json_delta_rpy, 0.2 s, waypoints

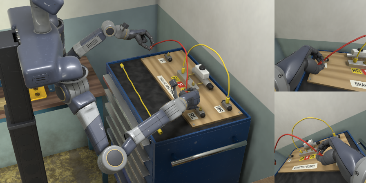R 581 -156 111, 20 90 -38, 98 -20 4, 9, tips 16 37 124, 24 60 125, 6 61 125, -10 43 56, -22 42 51. L 587 273 111, 48 -49 -73, -86 -44 -27, 9, tips 16 -36 124, 24 -59 125, 6 -61 125, -10 -43 56, -22 -42 50. Base. Camera -105 -1406 1124, 28 76 -58, 94 -35 -1

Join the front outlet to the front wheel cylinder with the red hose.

{"right": {"position": {"x": 16.4, "y": 25.4, "z": 3.8}, "rotation": {"roll": 5.8, "pitch": -1.5, "yaw": -6.1}, "grip": 0.00, "thumb": {"thumb_x": 1.7, "thumb_y": 18.7, "thumb_z": -7.0}, "index": {"index_x": -1.5, "index_y": -7.7, "index_z": -2.6}, "middle": {"middle_x": -0.4, "middle_y": -11.2, "middle_z": -4.6}, "ring": {"ring_x": -0.5, "ring_y": -0.5, "ring_z": 0.4}, "little": {"little_x": 0.7, "little_y": -0.8, "little_z": 0.8}}, "left": {"position": {"x": 15.7, "y": 0.4, "z": 4.2}, "rotation": {"roll": -4.7, "pitch": -2.9, "yaw": 2.9}, "grip": 0.00, "thumb": {"thumb_x": 0.2, "thumb_y": -11.7, "thumb_z": -4.0}, "index": {"index_x": -0.9, "index_y": 5.8, "index_z": -2.0}, "middle": {"middle_x": -0.4, "middle_y": 6.9, "middle_z": -2.9}, "ring": {"ring_x": -0.1, "ring_y": 0.4, "ring_z": 0.0}, "little": {"little_x": 0.5, "little_y": 0.4, "little_z": 0.8}}}
